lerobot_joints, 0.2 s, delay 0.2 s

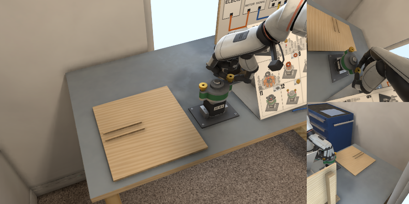R joints 33 -4 109 19 58 -100, 552 -206 122, 13 -23 -97, 87 49 0, 6, tips 24 46 153, 26 85 154, 9 62 101, -14 57 90, -30 56 81. Torso joints 300. Camera 107 315 635, 65 -35 -67, -53 -85 -7
{"j1.pos": 33.1, "j2.pos": -4.0, "j3.pos": 108.6, "j4.pos": 19.1, "j5.pos": 58.4, "j6.pos": -100.0, "grip.pos": 4, "thumb_x.pos": 24.0, "thumb_y.pos": 46.4, "thumb_z.pos": 153.2, "index_x.pos": 25.9, "index_y.pos": 85.4, "index_z.pos": 154.3, "middle_x.pos": 8.8, "middle_y.pos": 61.8, "middle_z.pos": 100.6, "ring_x.pos": -13.9, "ring_y.pos": 57.4, "ring_z.pos": 90.1, "little_x.pos": -30.0, "little_y.pos": 56.4, "little_z.pos": 81.0, "t1.pos": 300.3}

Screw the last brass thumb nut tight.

{"j1.pos": 26.5, "j2.pos": -8.8, "j3.pos": 113.3, "j4.pos": 3.0, "j5.pos": 43.8, "j6.pos": -57.9, "grip.pos": 0, "thumb_x.pos": 26.3, "thumb_y.pos": 63.2, "thumb_z.pos": 146.2, "index_x.pos": 27.5, "index_y.pos": 71.6, "index_z.pos": 148.3, "middle_x.pos": 8.8, "middle_y.pos": 61.8, "middle_z.pos": 93.7, "ring_x.pos": -13.8, "ring_y.pos": 58.4, "ring_z.pos": 83.6, "little_x.pos": -29.7, "little_y.pos": 57.9, "little_z.pos": 75.8, "t1.pos": 300.3}
